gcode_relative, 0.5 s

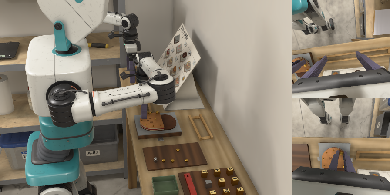R 360 74 56, 0 0 -100, 18 98 0, 19. L 344 315 127, 0 0 -100, 5 100 0, 120. Base. Camera 102 -1215 957, 17 83 -53, 98 -20 0

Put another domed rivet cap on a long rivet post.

T1 G91 G1 X9.2 Y-19.0 Z19.5
